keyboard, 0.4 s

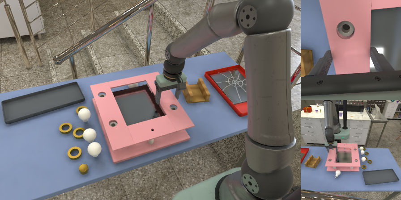R 126 666 674, 0 100 1, -92 0 -39, 76. Base. Camera 1626, 6 71 70, 100 -8 0

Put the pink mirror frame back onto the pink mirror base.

> f10 s1 x10
